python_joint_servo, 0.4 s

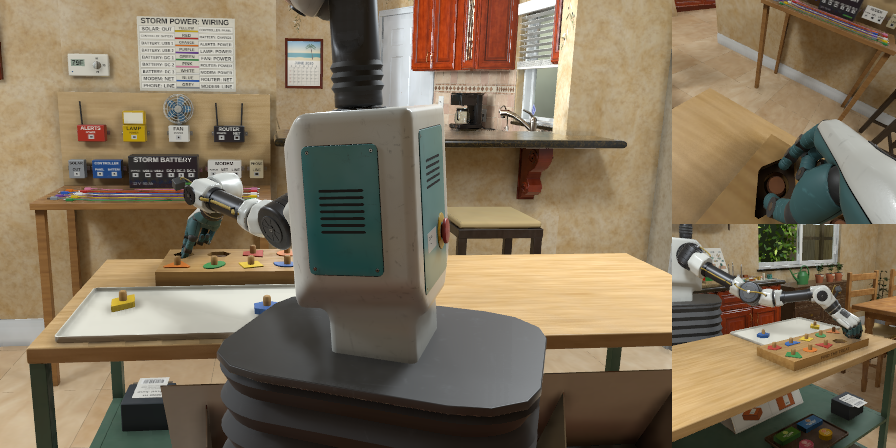R joints 57 32 42 17 -56 38, 655 -583 42, 31 22 -93, 59 -81 0, 17, tips 16 24 124, 15 70 125, 6 43 73, -10 40 65, -21 39 59. Torso joints 283. Base. Camera -231 794 461, 32 -92 -21, -94 -33 2
arm.servo_j([0.997, 0.565, 0.725, 0.289, -0.969, 0.666])
arm.gripper.move(0.017)
arm.move_thumb(0.016, 0.024, 0.124)
arm.move_index(0.015, 0.070, 0.125)
arm.move_middle(0.006, 0.043, 0.073)
arm.move_ring(-0.010, 0.040, 0.065)
arm.move_little(-0.021, 0.039, 0.059)
torso.move(0.283)
base.move(0.000, 0.000, 0.000)

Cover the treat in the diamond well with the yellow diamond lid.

arm.servo_j([0.938, 0.559, 0.958, 0.215, -1.147, 0.821])
arm.gripper.move(0.008)
arm.move_thumb(0.016, 0.025, 0.125)
arm.move_index(0.015, 0.068, 0.125)
arm.move_middle(0.006, 0.044, 0.073)
